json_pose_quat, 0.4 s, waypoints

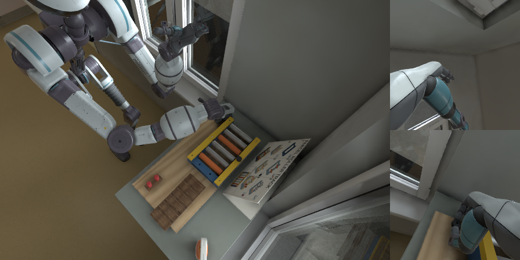R 734 307 810, 0 0 -100, 29 96 0, 9, tips 24 37 133, 27 78 135, 8 54 86. L 584 126 1449, 18 -66 73, -78 -55 -30, 119, tips 21 14 152, 30 -130 154, 6 -130 154. Base. Camera 1029 -362 1937, -29 39 -87, 78 62 2
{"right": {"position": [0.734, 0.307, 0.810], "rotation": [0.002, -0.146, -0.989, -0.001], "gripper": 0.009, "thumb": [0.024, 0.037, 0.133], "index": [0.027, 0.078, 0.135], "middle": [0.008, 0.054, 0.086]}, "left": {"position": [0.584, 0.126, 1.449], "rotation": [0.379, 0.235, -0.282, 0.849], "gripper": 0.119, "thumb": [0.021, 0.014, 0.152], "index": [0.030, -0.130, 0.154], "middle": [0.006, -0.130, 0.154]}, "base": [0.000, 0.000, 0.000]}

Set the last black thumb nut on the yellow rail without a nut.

{"right": {"position": [0.735, 0.307, 0.832], "rotation": [0.000, -0.151, -0.989, 0.002], "gripper": 0.000, "thumb": [0.025, 0.042, 0.132], "index": [0.027, 0.073, 0.133], "middle": [0.008, 0.054, 0.080]}, "left": {"position": [0.585, 0.126, 1.449], "thumb": [0.021, 0.013, 0.152]}, "base": [0.000, 0.001, 0.000]}
